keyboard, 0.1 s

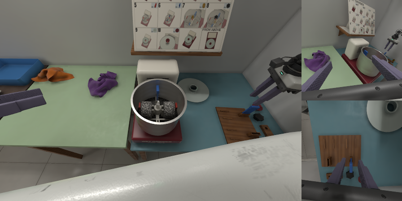R 508 418 305, -1 100 0, 22 1 97, 40. L -331 248 189, 68 34 65, 73 -42 -54, 128. Base. Camera 594, 0 82 57, 100 0 0

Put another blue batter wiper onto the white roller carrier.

R> d13 f7 s1 q3
